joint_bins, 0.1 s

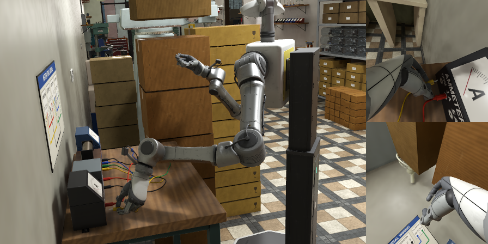R joints 19 12 -41 134 -38 -35 123, 500 21 460, 39 90 22, 78 -44 45, 12, tips 16 31 122, 18 71 124, 7 47 80, -11 43 71. L joints -21 51 14 100 21 -74 152, 376 779 38, 68 18 -71, 61 -67 42, 0, tips 18 -39 122, 19 -61 124, 7 -48 69, -11 -46 61. Torso joints 796. Base. Camera -372 1701 656, 44 -86 -27, -89 -44 -6

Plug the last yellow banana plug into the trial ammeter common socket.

128 128 128 128 128 128 128 29 128 128 128 128 128 128 128 128 128 128 128 128 128 129 129 128 132 128 125 1 128 128 128 128 128 128 128 128 128 128 128 128 128 128 128 128
